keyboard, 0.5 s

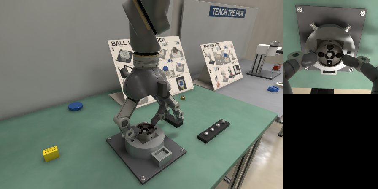R 11 268 354, 1 100 0, 79 0 61, 47, tips 0 -38 160, 30 112 166, 0 32 160, -30 112 166. Base. Camera 337, 0 43 91, 100 -1 0

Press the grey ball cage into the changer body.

> z5 thumb 0 -12 9 middle 0 14 5 ring 0 -1 1
